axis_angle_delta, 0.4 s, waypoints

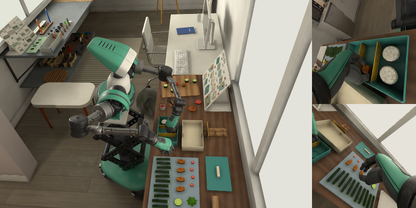R 371 -457 1056, 0 0 -100, 98 17 -1, 13, tips 15 33 125, 24 61 125, 6 61 125, -10 40 66, -21 39 59. L 395 -161 888, 19 -1 -98, 72 68 13, 19, tips 14 -23 124, 15 -69 125, 7 -44 68, -10 -42 61, -21 -40 55. Base. Camera 475 -1284 2214, -11 72 -69, 99 9 -7

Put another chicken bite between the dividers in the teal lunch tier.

right position: 0.0 0.0 0.0; gripper: 1.3; thumb: 0.0 0.0 0.0; index: 0.0 0.0 0.0; middle: 0.0 0.0 0.0; ring: 0.0 0.0 0.0; little: 0.0 0.0 0.0
left position: -0.1 0.8 4.2; rotation: 0.55 0.46 0.69 0.7; gripper: 1.8; thumb: 0.0 0.0 0.0; index: 0.0 0.0 0.0; middle: 0.0 0.0 0.0; ring: 0.0 0.0 0.0; little: 0.0 0.0 0.0
base: 0.0 0.0 0.0
